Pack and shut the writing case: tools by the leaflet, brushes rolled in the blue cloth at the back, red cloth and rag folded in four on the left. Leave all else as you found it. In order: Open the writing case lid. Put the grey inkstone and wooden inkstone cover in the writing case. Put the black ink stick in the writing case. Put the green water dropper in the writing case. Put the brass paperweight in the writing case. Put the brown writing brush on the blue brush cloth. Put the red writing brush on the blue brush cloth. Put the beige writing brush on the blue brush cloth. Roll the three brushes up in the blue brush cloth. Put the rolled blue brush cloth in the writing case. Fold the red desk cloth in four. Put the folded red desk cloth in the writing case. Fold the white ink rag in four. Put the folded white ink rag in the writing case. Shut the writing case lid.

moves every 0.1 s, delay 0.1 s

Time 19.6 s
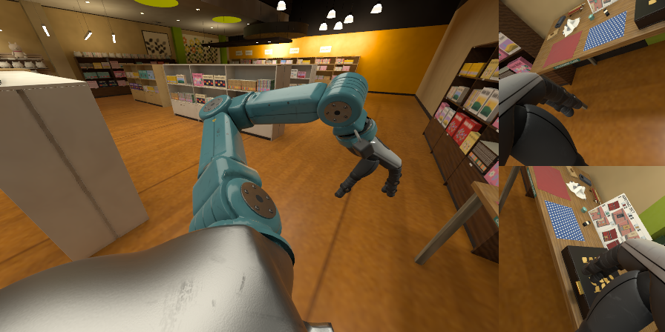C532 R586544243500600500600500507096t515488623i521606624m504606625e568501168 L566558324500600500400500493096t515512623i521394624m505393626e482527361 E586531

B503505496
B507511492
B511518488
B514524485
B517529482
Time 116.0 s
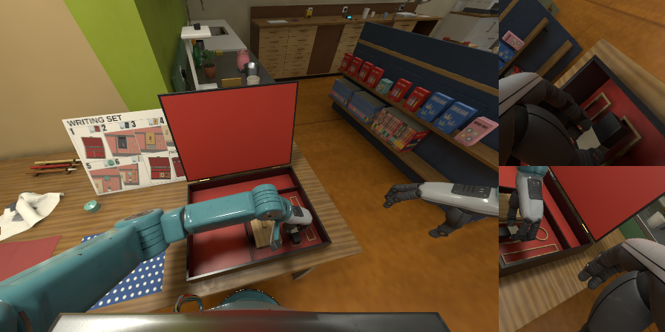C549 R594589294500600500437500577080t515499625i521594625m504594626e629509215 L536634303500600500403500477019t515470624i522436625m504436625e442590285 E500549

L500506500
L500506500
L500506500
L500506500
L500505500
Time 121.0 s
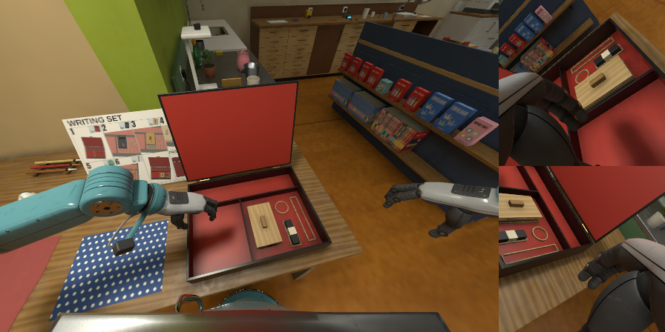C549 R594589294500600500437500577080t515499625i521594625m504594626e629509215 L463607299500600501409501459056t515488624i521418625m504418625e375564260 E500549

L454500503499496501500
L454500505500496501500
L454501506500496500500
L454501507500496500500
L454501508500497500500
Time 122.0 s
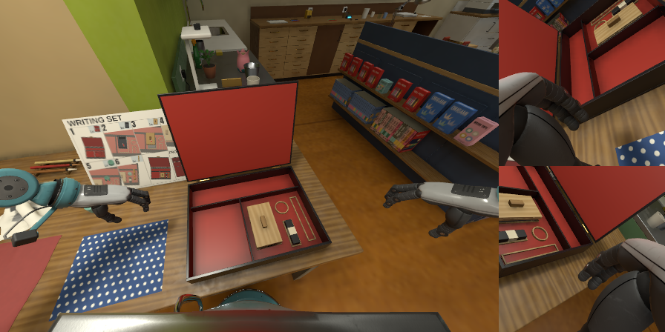C549 R594589294500600500437500577080t515499625i521594625m504594626e629509215 L414607306500600500415500447056t515488624i521418625m504418625e364531236 E500549

L456502513500497500500
L456503513500497500500
L456504513500496500500
L456504514500496501500
L456504515500496501500
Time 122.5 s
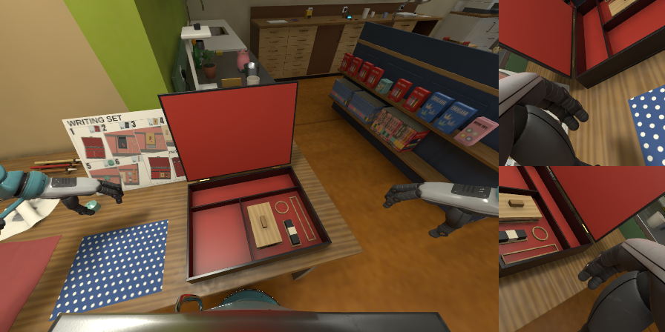C549 R594589294500600500437500577080t515499625i521594625m504594626e629509215 L390609312501600500419501442056t515488624i521418625m504418625e364532236 E500549

L457504515500496501500
L457504515500496500500
L457506516500496500500
L459513516
L462519515
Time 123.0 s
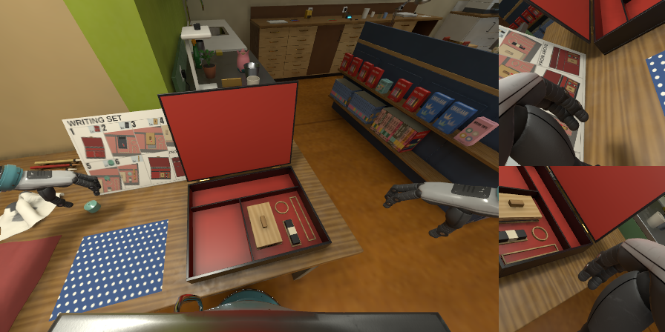C549 R594589294500600500437500577080t515499625i521594625m504594626e629509215 L367611321501600500423501436056t515488624i521418625m504418625e365542243 E500549

L468524513
L474526511
L481523509500499502500
L486517507
L492510504
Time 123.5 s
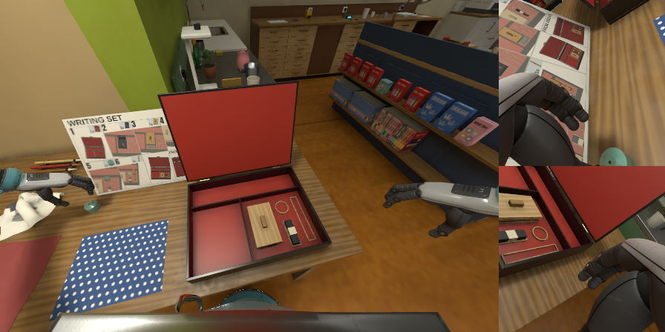C549 R594589294500600500437500577080t515499625i521594625m504594626e629509215 L352623327501600500423501436056t515488624i521418625m504418625e372556261 E500549

hold
hold
hold
L499500500500500500500
hold
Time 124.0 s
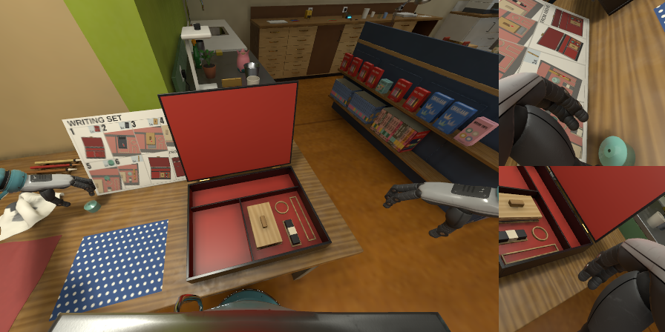C549 R594589294500600500437500577080t515499625i521594625m504594626e629509215 L350625328500600500424500435056t515488624i521418625m504418625e375558266 E500549

L500504500
L501508500
L501512500
L500514501
L501514500e519502528
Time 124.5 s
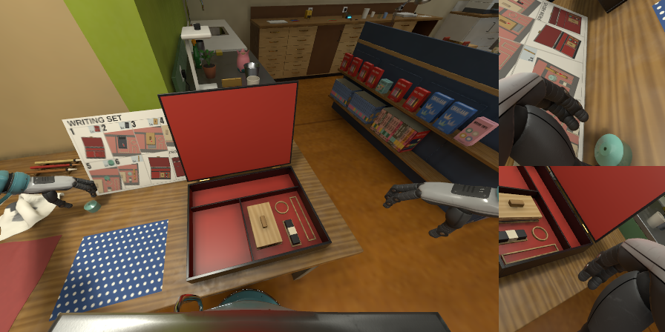C549 R594589294500600500437500577080t515499625i521594625m504594626e629509215 L350628328500600500424500435056t515488624i521418625m504418625e377559269 E500549

L502509500e513500518
Le506500506
hold
hold
hold
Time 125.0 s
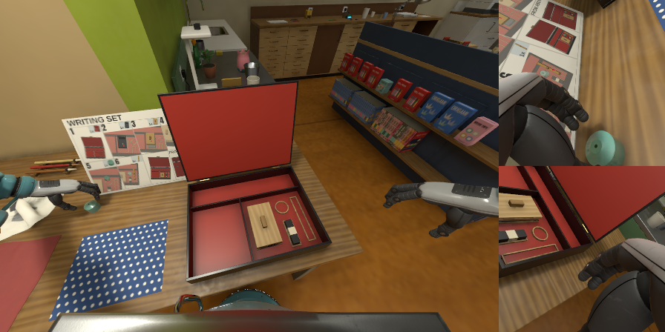C549 R594589294500600500437500577080t515499625i521594625m504594626e629509215 L351632328500600500424500436056t515488624i521418625m504418625e383560276 E500549

Lt500496500i500503500m500503500
Lt500491500i500508500m500509500
Lt500487500i500512500m500512500
Lt500497500i500505500m500505500
Lt501496499i500503499m500501499
Lt501500500i500502500m500503500
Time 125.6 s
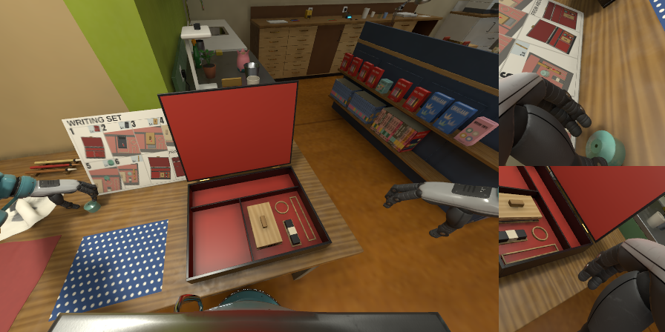C549 R594589294500600500437500577080t515499625i521594625m504594626e629509215 L351632328500600500424500435036t515479624i521428625m504428625e382559276 E500549

Lt500497500i500504500m500505500
hold
Lt500500501i501500500m500501500
Lt500494499i500503499m500502499
Lt500499500i500501500m500501500
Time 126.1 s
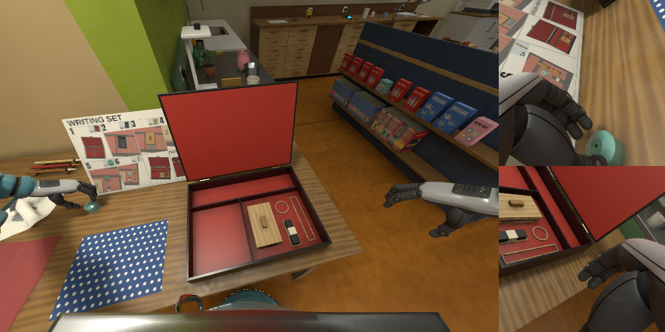C549 R594589294500600500437500577080t515499625i521594625m504594626e629509215 L351632328500600500424500435031t515477625i521430625m504431625e382560276 E500549

Lt500496499i500502500
Lt501493499i500504500m500502500
Lt500499500i500499500m501500500
Lt500502500i500499500m500499500
Lt499504501
hold
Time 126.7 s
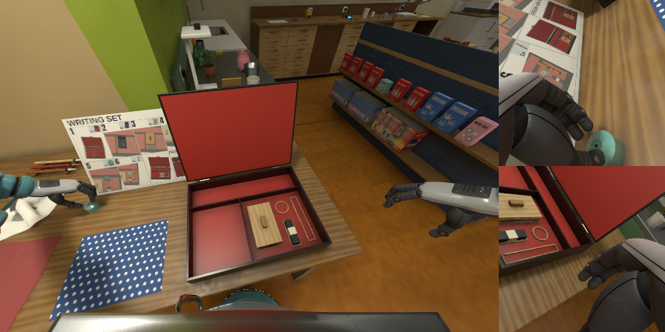C549 R594589294500600500437500577080t515499625i521594625m504594626e629509215 L351632328500600500424500435024t516472624i521432625m505433625e382559276 E500549

hold
L499495500e486501477
L500488499e476498464
L503484496500501500500e477493464
L509480494e479488463
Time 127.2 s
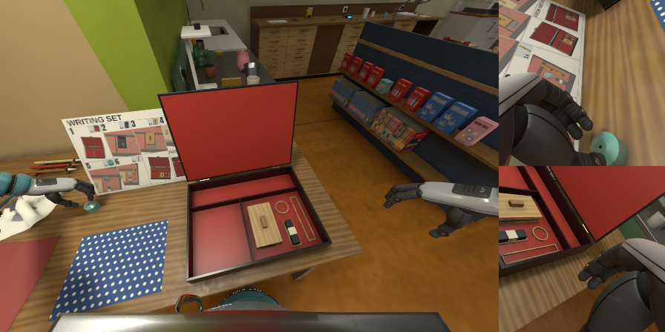C549 R594589294500600500437500577080t515499625i521594625m504594626e629509215 L350629327500600500424500436028t515475624i521432625m504432625e377559269 E500549

L516477491500502500500
L525477489
L532480489500502499500
L536484489500502499500
L537487490500502499500
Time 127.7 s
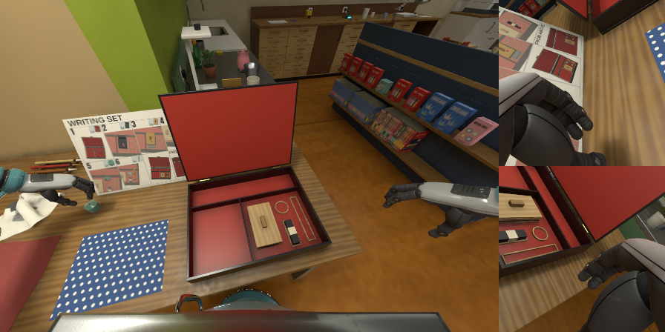C549 R594589294500600500437500577080t515499625i521594625m504594626e629509215 L362618323499600500422499438028t515475624i521432625m504432625e367550249 E500549

L538489490500502499500
L539490491
L539492492500502499500
L539493493
L539494493
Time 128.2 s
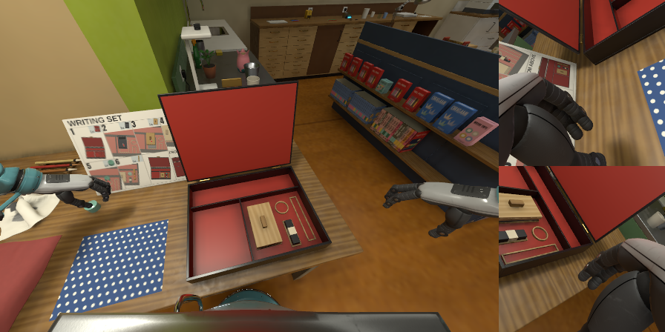C549 R594589294500600500437500577080t515499625i521594625m504594626e629509215 L382613318499600500420499440028t515475624i521432625m504432625e364539240 E500549

L538494493500501500500
L538495494500502500500
L539496495
L540497496500501499500
L540498497500502499500
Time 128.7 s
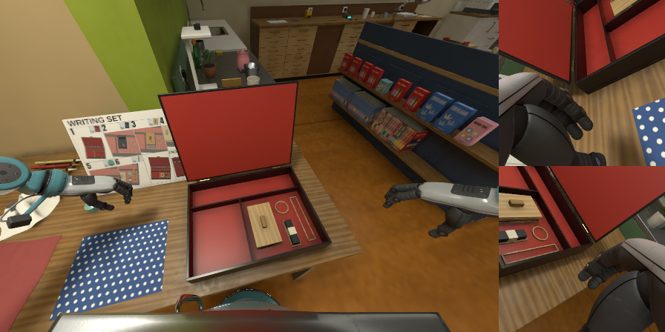C549 R594589294500600500437500577080t515499625i521594625m504594626e629509215 L403610314499600500419499441028t515475624i521432625m504432625e364536238 E500549

L539498499
L539499500
L539500500500501500500
L540501500
L540501501500501500500
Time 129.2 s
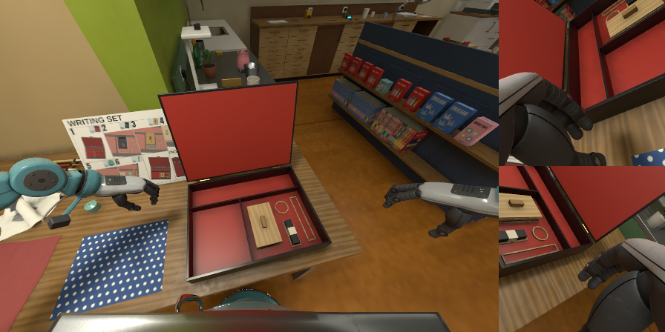C549 R594589294500600500437500577080t515499625i521594625m504594626e629509215 L423610314499600500418499443028t515475624i521432625m504432625e365543243 E500549

L540501502e508524520
L539501502500501500500
L539500502
L539501502500501499500
L540501503500502499500
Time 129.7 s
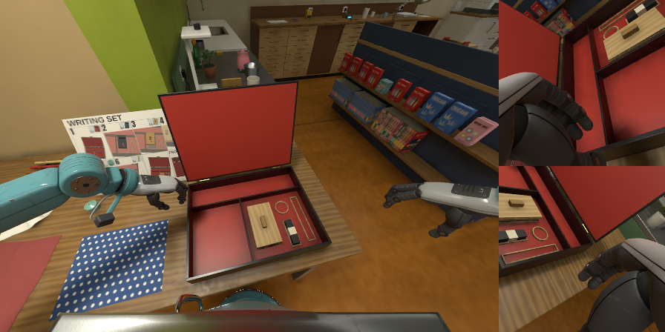C549 R594589294500600500437500577080t515499625i521594625m504594626e629509215 L445610314499600500417499445028t515475624i521432625m504432625e370556254 E500549

L540502503
L539501504
L539502503500501500500
L539502504
L539503504500501500500
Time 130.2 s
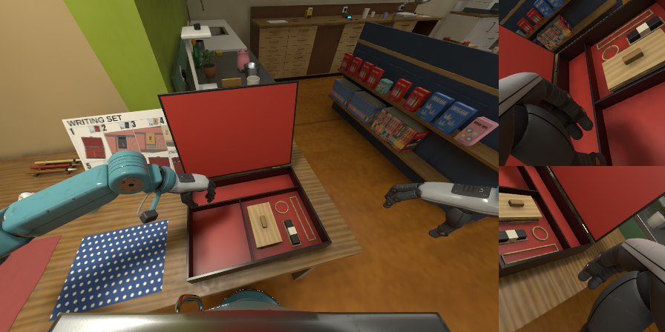C549 R594589294500600500437500577080t515499625i521594625m504594626e629509215 L466611316500600500415500447028t515475624i521432625m504432625e382570267 E500549

L539502505501501500500
L539502505
L539503505500501500500
L539503505500501500500
L539503505
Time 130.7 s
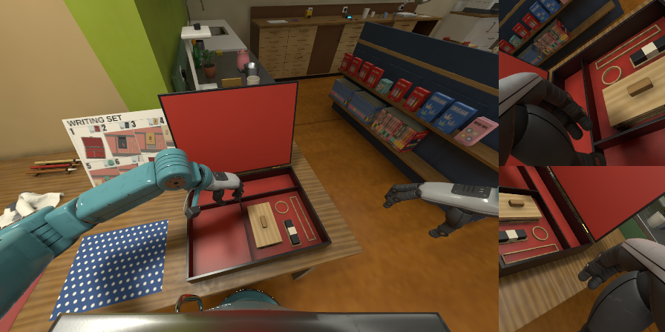C549 R594589294500600500437500577080t515499625i521594625m504594626e629509215 L487612319499600500415499448028t515475624i521432625m504432625e399579279 E500549

L539503506501501500500
L539504506500502500500
L539505507e534502515
L538506507500501499500
L536510507
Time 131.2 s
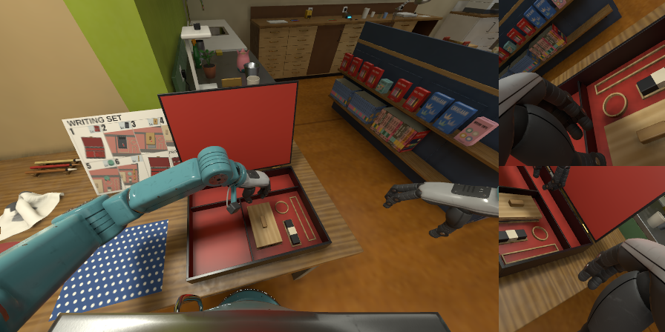C549 R594589294500600500437500577080t515499625i521594625m504594626e629509215 L507614322499600499414499450028t515475624i521432625m504432625e418582288 E500549

L534516507
L531522506501500500500e527501504
L529525505e525501502
L525525506
L521524505
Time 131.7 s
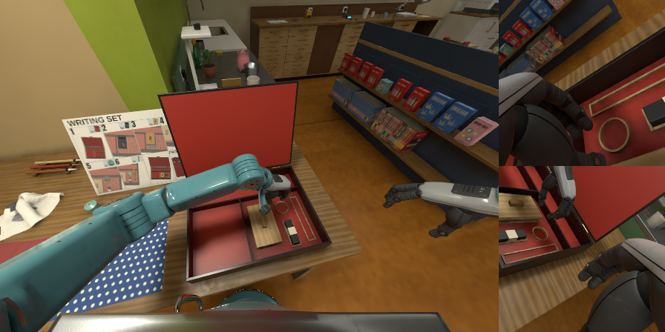C549 R594589294500600500437500577080t515499625i521594625m504594626e629509215 L524625325499600500413499450028t515475624i521432625m504432625e434583291 E500549

L516519504
L512513502
L506507501
L502502500
hold
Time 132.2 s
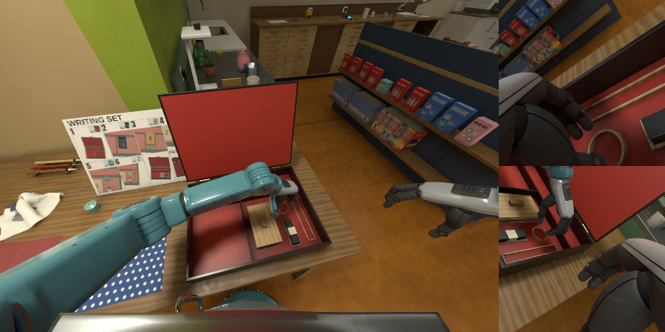C549 R594589294500600500437500577080t515499625i521594625m504594626e629509215 L531632327499600500413500450028t515475624i521432625m504432625e442585290 E500549

hold
L498490499t500503500i500496500m500497500
L496479497t500509500i500491500m500491500
L493469496t500514500i500486500m500486500
L489466494t500512500i500488500m500488500
L478469492500497500500
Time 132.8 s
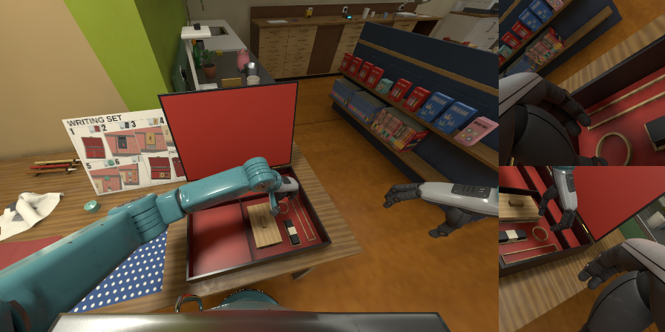C549 R594589294500600500437500577080t515499625i521594625m504594626e629509215 L530624325500600500413500450043t515482625i521424625m504424625e440583291 E500549

L467475491500495500500
L459483490499494500500
L456488489499495500500
L456491489499495501500e459497491
L456493489500495501500
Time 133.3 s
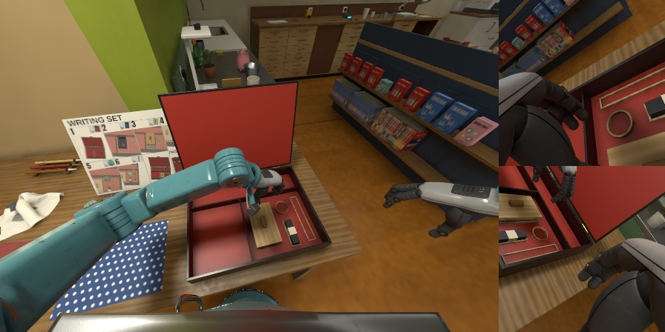C549 R594589294500600500437500577080t515499625i521594625m504594626e629509215 L512612321501600500417501444057t515489624i521416625m504417625e424582290 E500549

L455494490500495500500
L455495490499496500500
L455495490499496501500
L455496489500496501500
L455497490500496500500
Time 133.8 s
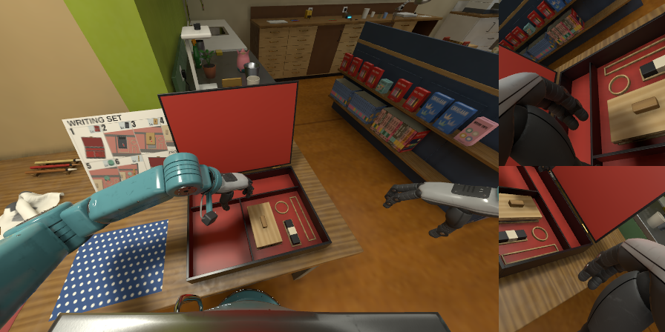C549 R594589294500600500437500577080t515499625i521594625m504594626e629509215 L488609315500600500422500437058t515489624i521416625m504417625e402579281 E500549

L455497490499496500500
L455498490499495500500
L455498490500495501500
L455499490500496501500
L455499491500496500500
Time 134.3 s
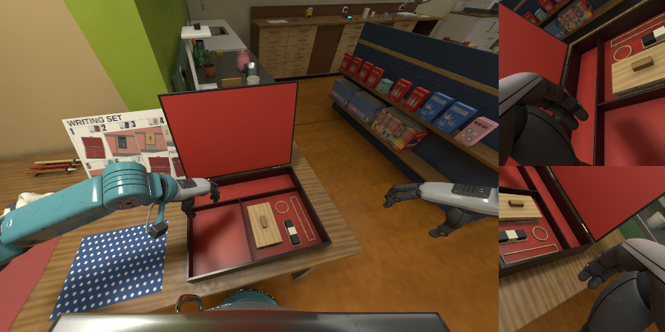C549 R594589294500600500437500577080t515499625i521594625m504594626e629509215 L464607310500600500428500431058t515489624i521416625m504417625e380570265 E500549

L454500492499495500500
L454500493499494500500
L454501495500493500500
L454501498500494500500
L453501500500494500500
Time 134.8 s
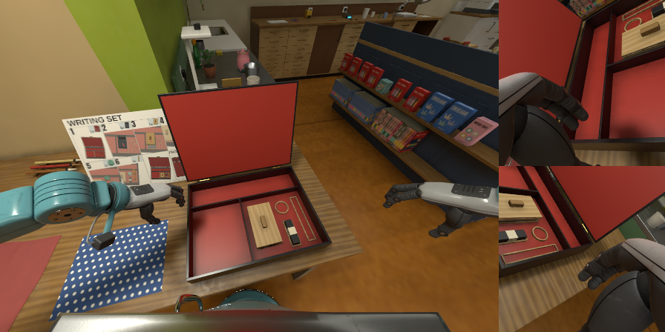C549 R594589294500600500437500577080t515499625i521594625m504594626e629509215 L440607306500600500435500424058t515489624i521416625m504417625e366548245 E500549

L453502502500494500500
L454502504500494500500
L454503505500494500500
L454503506500494501500
L454503507499495501500e501489491
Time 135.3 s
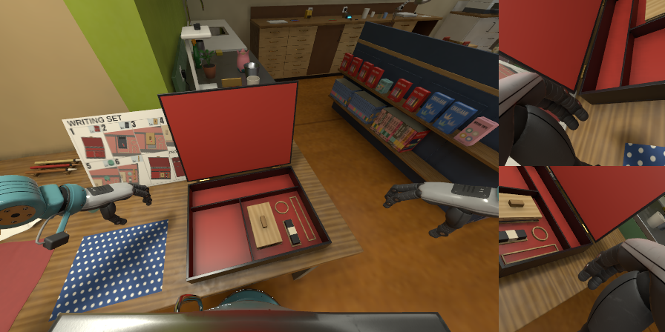C549 R594589294500600500437500577080t515499625i521594625m504594626e629509215 L415608307500600500444501417058t515489624i521416625m504417625e364528235 E500549

L454503509500495500500e501495494
L455504510500494500500
L455505511500494500500
L456505512500494500500
L456505512500494500500
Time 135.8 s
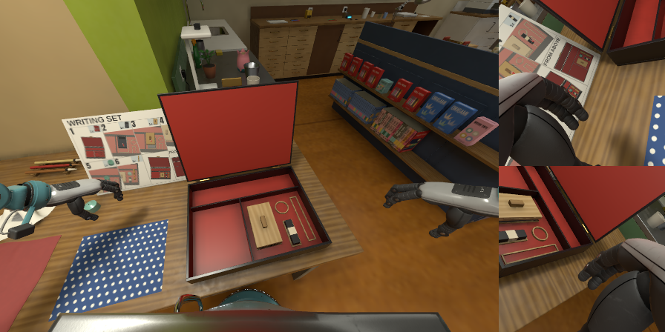C549 R594589294500600500437500577080t515499625i521594625m504594626e629509215 L391610312500600500453500412058t515489624i521416625m504417625e364525232 E500549

L456506513500494501500
L456507514500494501500
L457509515500494500500
L459513516500495500500
L462517516500497501500
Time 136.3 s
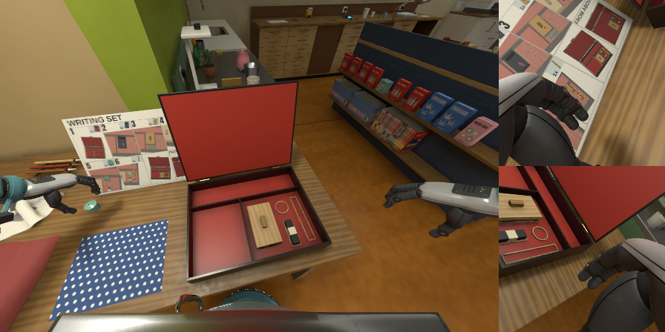C549 R594589294500600500437500577080t515499625i521594625m504594626e629509215 L368613319500600500463500407058t515489624i521416625m504417625e364532235 E500549

L469522515500498501500
L476524514
L482522512
L487517509
L493509504
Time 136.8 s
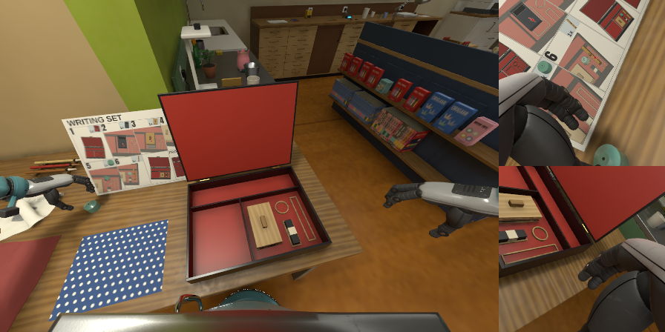C549 R594589294500600500437500577080t515499625i521594625m504594626e629509215 L353624327501600500466500406058t515489624i521416625m504417625e366547245 E500549

L497503501
hold
hold
L500503500
L500507500
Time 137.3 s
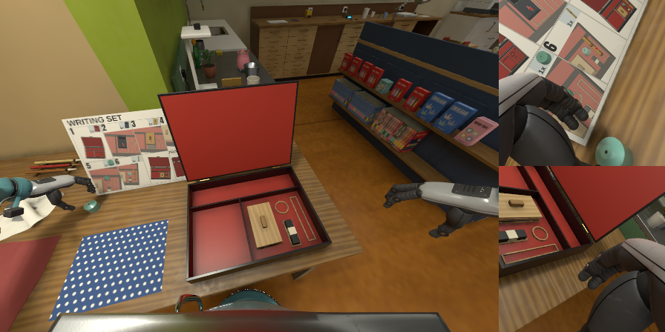C549 R594589294500600500437500577080t515499625i521594625m504594626e629509215 L351627328500600500466500406058t515489624i521416625m504417625e367550247 E500549

L500511501
L500513501
L500515500
L500515500
L500515500
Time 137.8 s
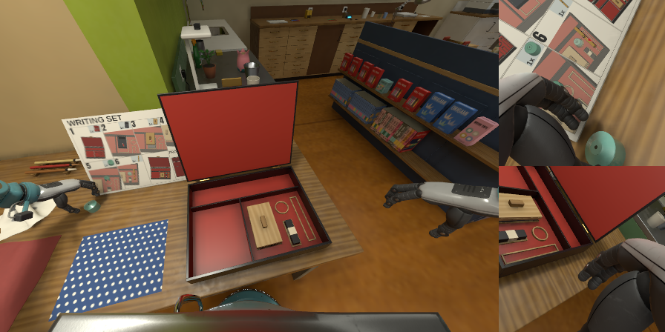C549 R594589294500600500437500577080t515499625i521594625m504594626e629509215 L351633328500600500466500406058t515489624i521416625m504417625e368553249 E500549

L500514500
L500511500
L500507500
L500504500
hold
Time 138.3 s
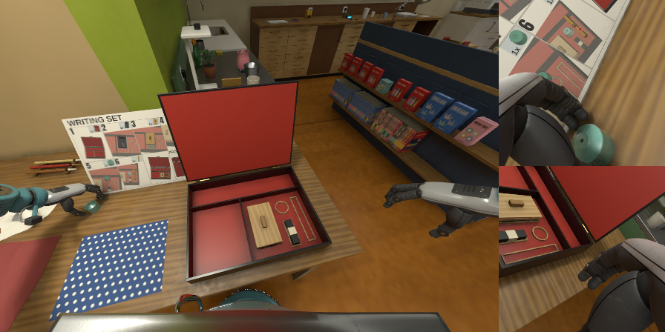C549 R594589294500600500437500577080t515499625i521594625m504594626e629509215 L351639328500600500466500406058t515489624i521416625m504417625e370558251 E500549

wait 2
Lt500493500i500506500m500506500
Lt500487500i500512500m500511500
Lt500487500i500512500m500512500
Lt500499500i500501500m500501500
Lt501494499i500503500m500501500
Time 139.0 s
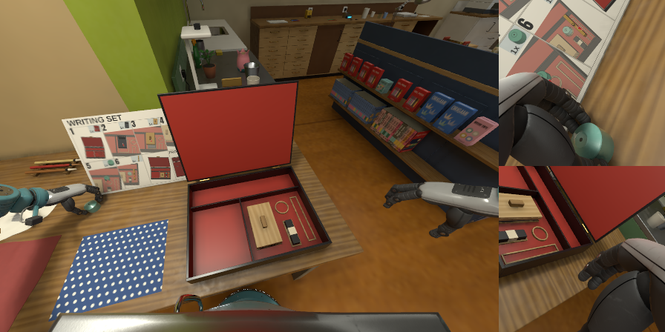C549 R594589294500600500437500577080t515499625i521594625m504594626e629509215 L351639328500600500466500406038t515479625i521427625m504426625e370558251 E500549

Lt501489498i500506499m500502499
Lt501484496i499511498m500506498
Lm500505499
Lt501486497i499511498m500505499
Lt501487497
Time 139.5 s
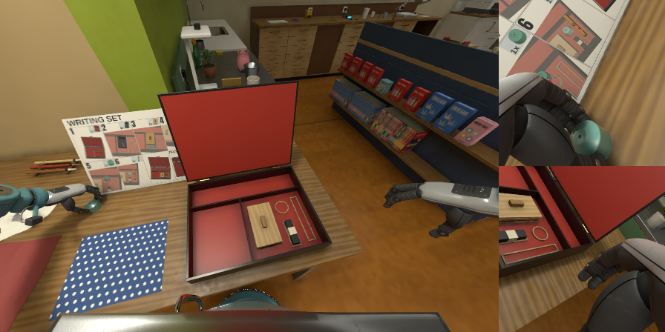C549 R594589294500600500437500577080t515499625i521594625m504594626e629509215 L351639328500600500466500406033t515475624i521427625m504428625e370558251 E500549

hold
hold
L500491500
L500481499
L501473497
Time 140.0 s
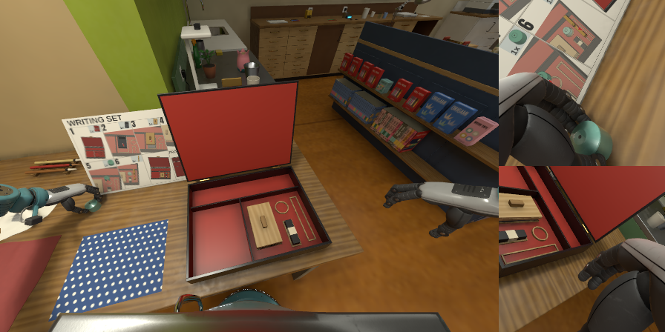C549 R594589294500600500437500577080t515499625i521594625m504594626e629509215 L351638328500600500466500406032t515476624i521428625m504429625e369557251 E500549

L503469496500501500500
L509468493500504500500
L517470490500507500500
L525475488500508499500
L531481488500507499500
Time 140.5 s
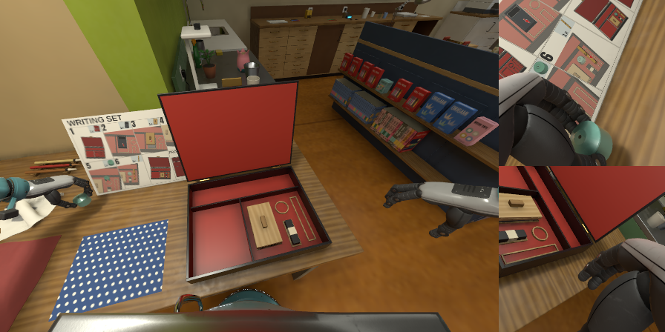C549 R594589294500600500437500577080t515499625i521594625m504594626e629509215 L355623325499600500461500408032t515476624i521428625m504429625e365545243 E500549

L535485490500506499500
L537488490500506500500
L537489491500505500500
L537490491500505499500
L538492492500505499500
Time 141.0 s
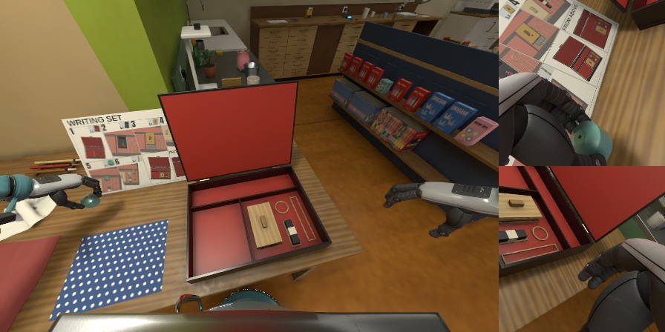C549 R594589294500600500437500577080t515499625i521594625m504594626e629509215 L373614320499600500451500413032t515476624i521428625m504429625e364534237 E500549

L538493492500505500500
L538494493500505500500
L538494494500505499500
L539495494500505499500
L539496494499505500500
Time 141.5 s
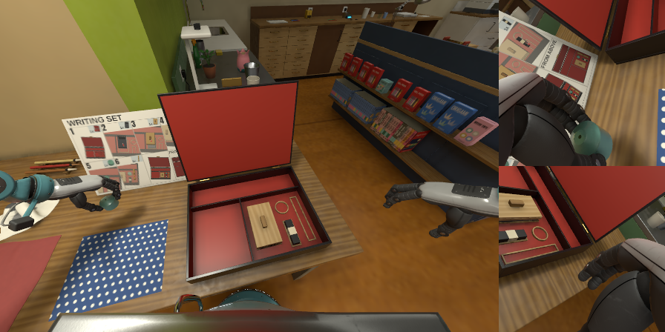C549 R594589294500600500437500577080t515499625i521594625m504594626e629509215 L393611316500600500443500418032t515476624i521428625m504429625e364529235 E500549

L539496496500505500500
L540497497500505499500
L540499498500505499500
L539500500500504500500
L539500501500504500500
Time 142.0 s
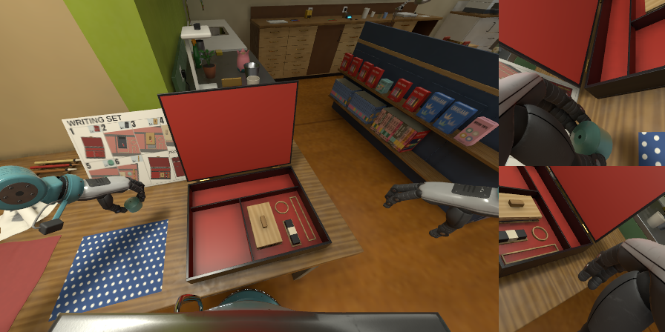C549 R594589294500600500437500577080t515499625i521594625m504594626e629509215 L414609313500600500436500423032t515476624i521428625m504429625e364535238 E500549

L540500501500504500500e504527517
L540500501500504499500
L539500502500503500500
L539501501500503500500
L540501502500504500500
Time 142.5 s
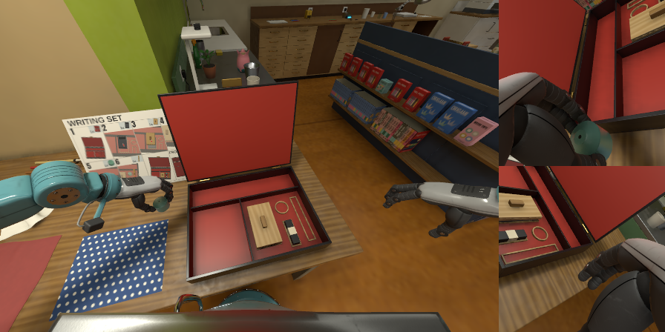C549 R594589294500600500437500577080t515499625i521594625m504594626e629509215 L435610314500600500431500428032t515476624i521428625m504429625e367550247 E500549

L540501502500504500500
L539501503500503500500
L539501503500503500500
L539502503500503500500
L539502503500504500500
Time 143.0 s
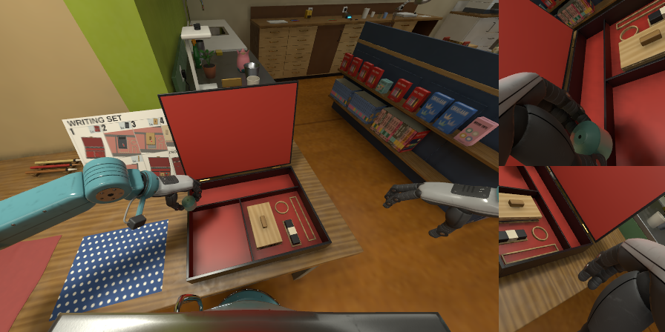C549 R594589294500600500437500577080t515499625i521594625m504594626e629509215 L456610315500600500427500432032t515476624i521428625m504429625e376566261 E500549

L539502504501504499500
L539502504500503499500
L539502505500503500500
L539502505500503500500e532512525
L539502505501503500500e532509523
